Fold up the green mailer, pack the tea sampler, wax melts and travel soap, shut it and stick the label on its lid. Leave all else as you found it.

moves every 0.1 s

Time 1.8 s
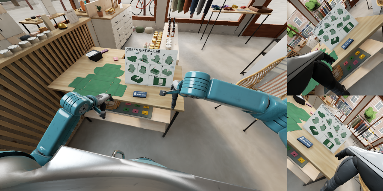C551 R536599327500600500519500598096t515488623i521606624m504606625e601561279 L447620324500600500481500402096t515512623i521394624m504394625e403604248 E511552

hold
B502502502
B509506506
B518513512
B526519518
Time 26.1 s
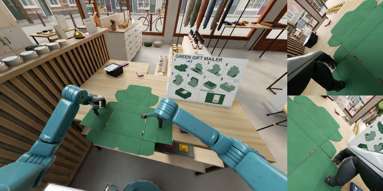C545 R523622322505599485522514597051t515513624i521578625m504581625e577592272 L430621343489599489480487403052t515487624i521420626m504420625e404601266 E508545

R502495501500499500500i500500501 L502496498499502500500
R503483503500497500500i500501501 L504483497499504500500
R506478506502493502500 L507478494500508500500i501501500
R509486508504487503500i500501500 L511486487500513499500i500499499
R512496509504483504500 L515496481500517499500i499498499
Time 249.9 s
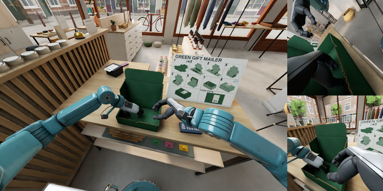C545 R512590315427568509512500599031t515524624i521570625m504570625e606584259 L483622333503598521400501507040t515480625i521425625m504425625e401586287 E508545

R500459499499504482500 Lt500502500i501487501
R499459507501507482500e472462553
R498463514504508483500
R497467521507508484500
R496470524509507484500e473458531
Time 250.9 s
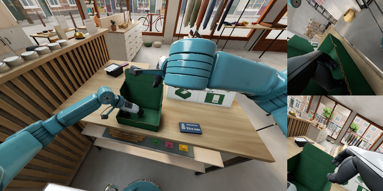C545 R511554331486592537527468591033t515522624i521571625m504571625e582537293 L484623333504598521400502507042t515481623i521424625m504425625e401586286 E508545

R492483531509505484500e475451501 Lt501492500i500505500m500503500
R488495536508503483500e472461500 Lt502486498i500509499m500504499
R488508534506502486500e473475500 Lt502484498i500509499m500504499
R491520524503501491500 Lt502489499i500507500m500502500
R496527512501500496500 Lt501499500i500504500m500499500
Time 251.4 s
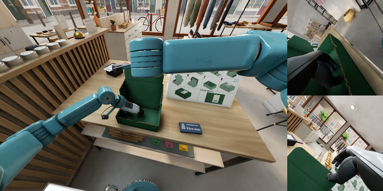C545 R507552346512587548522451584033t515522624i521571625m504571625e568520293 L484622332504598521400503507026t515470622i521428624m504429624e402586286 E508545

R498531505500499499500 Lt500505501i500502501
R499524502 Lt500507501i501500501m500498500
R499512501 Lt500507502m500498501
Lt500508502i501498501
hold
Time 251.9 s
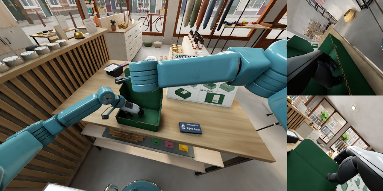C545 R507561347513587548521450584033t515522624i521571625m504571625e568525295 L484622332504598521400503507029t515471623i521428624m504426625e401586286 E508545

Lt501508501m500499500
Lt501509501i500498501
hold
R499502502
R499502503
hold
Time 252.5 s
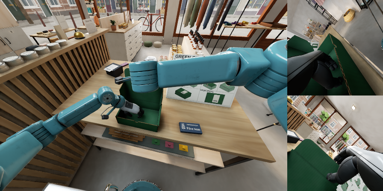C545 R506561347513587548521450584033t515522624i521571625m504571625e568525295 L484622332504598521400503507033t514475623i520428624m504426625e401586286 E508545

hold
hold
Rt500506500i500495500m500495500
hold
Ri500495500m500495500
Rt500505500i500495500m500495500
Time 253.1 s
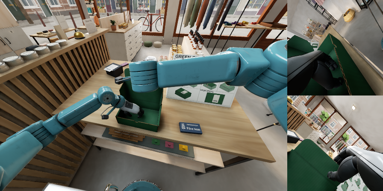C545 R506561347513587548521450584023t515528624i521565625m504566625e568525295 L484622332504598521400503507035t515476623i520427624m504426625e401586286 E508545

Rt500504500i500495500m500495500
Rt500504500i500495500m500494500
Rt500504500i500495500m500494500
Rt500504500i500495500m500494500
Rt500505500i500495500m500494500
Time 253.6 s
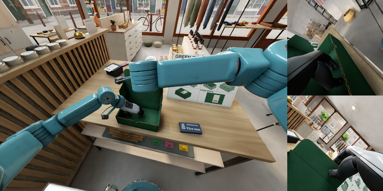C545 R506561347513587548521450584008t516534625i521558626m504557626e568525295 L484622332504598521400503507035t515476623i520427624m504426625e401586286 E508545

Rt500505500i500494500m500494500
Rt500505500i500494500m500494500
Rt500502500m500498500
Rt501510496i499493497m500497498
Rt502520492i499488494m501495496
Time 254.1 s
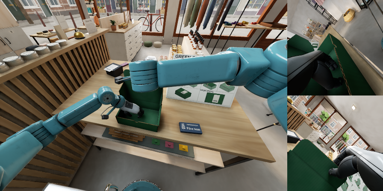C545 R506561347512587548521450584001t516537625i521553625m504552626e568525295 L484622332504598521400503507035t515476623i520427624m504426625e401586286 E508545

Rt503527488i498485492m501492495
hold
Ri499486494m500491496
hold
hold
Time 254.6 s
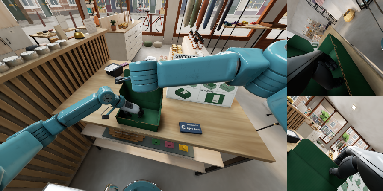C545 R506561347512587548521451584000t516539624i521552625m504552625e568525295 L484622332504598521400503507035t515476623i520427624m504426625e401586286 E508545

hold
hold
Re502515502
R499500502e501533504
Re499543504
Re496544502
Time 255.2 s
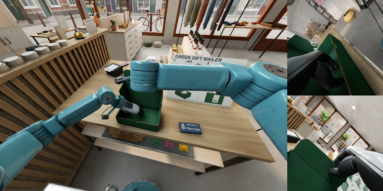C545 R506561347512587548521451584000t516539624i521552625m503552625e568537296 L484622332504598521400503507035t515476623i520427624m504426625e401586286 E508545

Re494543500
Re491541497
Re488540495
Re486539493
Re483538491
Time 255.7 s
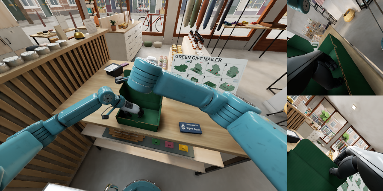C545 R506561347512587547521451585000t515539624i521552625m503552625e563558294 L484622332504598521400503507035t515476623i520427624m504426625e401586286 E508545

R499500502e481536489
R499501500504500499500e485529490
R497502493510500497500
R496504487516500496500
R496507485518500496500
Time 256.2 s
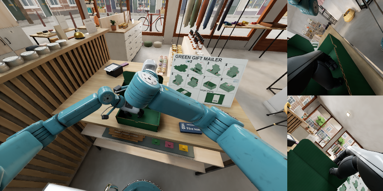C545 R505562343516578560519438576000t516539624i521552625m503552625e558571290 L484622332504598521400502507035t515476623i520427624m504426625e402586286 E508545

R496510486517500496500
R496513488517500495500e506514492
R496516490517500495500e505520489
R497520491517500495500e504524486
R498523494516500495500e505525484
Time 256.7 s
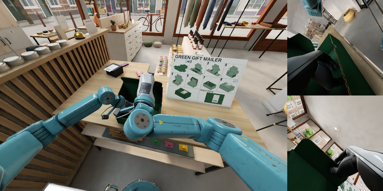C545 R504564337520556580514417554000t515541623i521553625m503553626e561580286 L484622333504598521400503507035t514476623i520427624m504426625e402586287 E508545

R499525496516500495500t502521491i498483493m501489494e505525483
R499527498516501495500e505524482
R500528501516501495500t502519492i499482492m502487493e505522482
R502526503516501495500e505520482
R502525504515500496500e504516485
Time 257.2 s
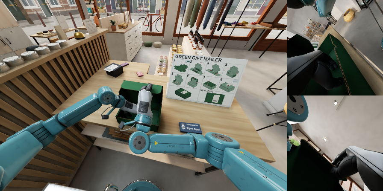C545 R503573335524523594506403522000t516539624i523552625m504553625e563591277 L484622332504598521400502507035t514476623i520427624m504426625e401586287 E508545

R500525506514500496500t502523490i497486493m501490495
R501526509512500496500
R501525511508499497500
R502519509503500498500t502522490i501483492m500486493
Rt504523490m500486494
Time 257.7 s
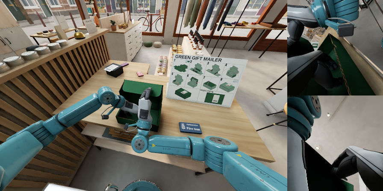C545 R503579337524501597500400501001t514541624i518556626m505558627e563593275 L484622333504598521400503507035t514476623i520427624m504426625e402586287 E508545

hold
R502511505
R502510505t503519491i501483493m499487494
R501504503490500502500t501508497i501493498m499495498
R501497501483501503500t500499500i499500500m501500500
R500491499480501504500t500499500i499501500m501501500
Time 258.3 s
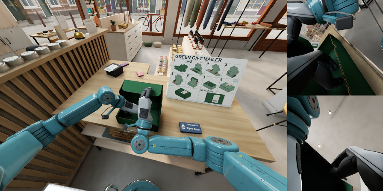C545 R503578336524511596503401511002t515540624i520557626m505558627e563593274 L484622332504598521400503507035t514476623i520427624m504426625e401586286 E508545

R500487499480500505500t500498500i499501500m501502500
R500485502481500505500t500498500i499501500m500502500
R501486504482500504500t500495500i499503499m500505499e494494506
R501486505483500504500t500489501i500510499m499509499
R500486504484500504500t500484501i501516498m499509498
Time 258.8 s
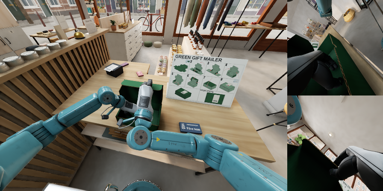C545 R504571336522543587510410542014t515535624i518563626m506564627e561592276 L484622332504598521400503507035t514476623i520427624m504426625e401586286 E508545

R498486497486500503500i501512499m499509499
R496487489489500502500i502505500
R495488484491500502500e487492507
R495488482493500502500t500498500e489486511
R496492488495500501500m499500500e492489509
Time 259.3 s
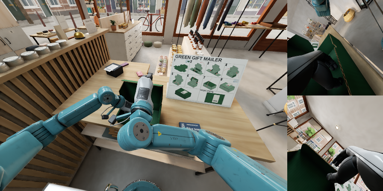C545 R502564329520560577514420558036t515522625i521573625m505573626e554588279 L484622332504598521400503507035t514476623i520427624m504426625e401586286 E508545

Re496495504
R500501501
hold
hold
R510501501494496500500t500496500i500504500m500504500e513496504 Lt501505501i501498501m500499500
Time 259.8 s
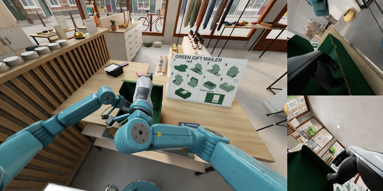C545 R501564327520562576515421560037t515521625i521573625m504573626e553587280 L484622332504598521400503507035t514476623i520427624m504426625e402586286 E508545

R520500500487492500500t500490500i500509500m500509500e525493506 Lt501507501i501496501m500498500
R525500498484489500500t500485500i500514500m500514500e529495503 Lt501510501i501494501m500495500
R524500498484489500500t500483500i500517500m500517500 L495511500t500511501i501493501m500495500
R523500498485489500500 L494493497t500512501i501491501
R523500498485489499500 L495472493t501511501i501491501
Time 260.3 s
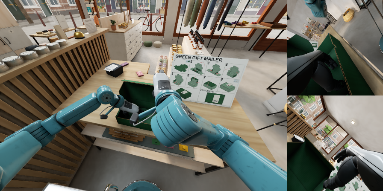C545 R514564324506581558500442581076t515502625i521593625m504593626e566585280 L483620331502598520400501507051t515486624i521420625m504420625e401585286 E508545

R524499497485489499500 L498452491t501504501
R524499496484489500500e523493499 L496448489t500500501i500500501
R524501497484489500500e527489500 L486455491500497500500t500498500i500502500
R525503497484490499500e526490499 L474463493499493500500
R527508495483492498500e530491496 L461474495498489499500
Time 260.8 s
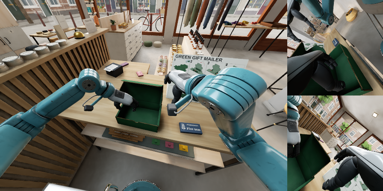C545 R526565322498594533483467593078t515501625i521593625m504594626e578583279 L475597326501598520400501500052t515487624i521420625m504420625e395577288 E508545

R530514494483494497500e537488492 L453483496498487499500
R531525494486500495500e543487487 L449488497498486499500
R530536494489506493500e544486483 L450488498498486499500
R529542493491511491500e540486482 L453486500498485498500
R528544493493513491500e534485483 L459484504498483498500
